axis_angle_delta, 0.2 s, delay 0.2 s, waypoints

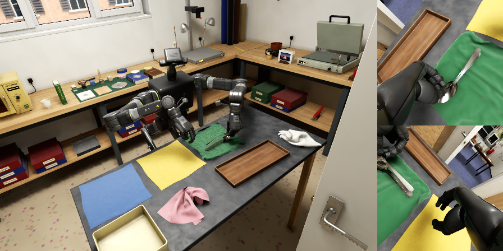R 500 -208 111, 0 0 -100, 99 16 0, 30, tips 15 24 124, 24 69 125, 6 69 125, -10 40 66, -21 39 59. L 562 35 64, -40 2 -92, -83 43 37, 0, tips 15 -40 123, 22 -54 124, 5 -49 124, -10 -43 56, -22 -42 51. Base. Camera 1319 -738 823, -70 46 -54, 59 80 -8

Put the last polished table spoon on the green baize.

right position: 0.0 0.1 0.0; rotation: -0.99 -0.14 -0.02 0.1; thumb: 0.0 0.0 0.0; index: 0.0 0.0 0.0; middle: 0.0 -0.1 0.0; ring: 0.0 0.1 0.0; little: 0.0 0.0 0.0
left position: 0.0 -0.5 -1.1; rotation: -0.14 -0.96 0.25 0.5; gripper: 0.1; thumb: -0.3 -1.1 -0.4; index: -0.1 0.6 -0.2; middle: 0.0 0.7 -0.3; ring: 0.0 0.0 0.0; little: 0.0 0.0 0.0
base: 0.1 0.0 0.0
